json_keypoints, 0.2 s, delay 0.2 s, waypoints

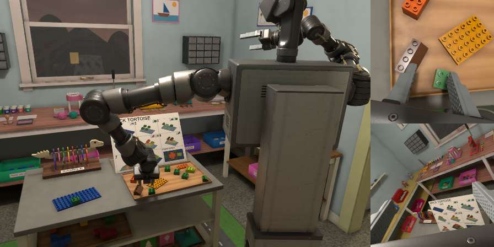R 487 33 696, 55 82 -16, 71 -56 -43, 110. L 266 497 66, 53 10 -84, 17 -98 -1, 45. Base. Camera -878 341 738, 95 -2 -31, -1 -100 2
{"right": {"points": [421.2, -65.2, 715.6, 441.5, 69.5, 723.9, 533.3, -3.6, 667.9]}, "left": {"points": [202.1, 484.9, 166.8, 271.3, 464.9, 65.5, 260.1, 528.4, 65.9]}, "base": [0.0, 0.0, 0.000]}

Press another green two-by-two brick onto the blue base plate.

{"right": {"points": [421.3, -65.5, 715.4, 441.5, 69.2, 723.8, 533.3, -3.9, 667.8]}, "left": {"points": [207.6, 463.7, 153.4, 276.3, 440.8, 52.5, 267.4, 504.7, 52.5]}}
